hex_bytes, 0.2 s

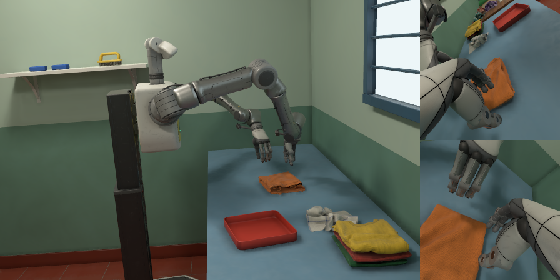R 348 569 1935, 0 100 -5, 1 5 100, 55, tips 13 15 134, 25 86 135, 6 87 135, -12 87 132. L 221 569 2031, 2 100 -6, -32 6 95, 55, tips 13 -15 134, 25 -86 135, 7 -86 135, -11 -87 131. Base. Camera 1482, -2 22 98, 100 7 0

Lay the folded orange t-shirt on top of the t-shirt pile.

83E95B8498158097C376D80080080080080080080080080080080080084474786B800800800783800800800800800800800800800800800800800800800
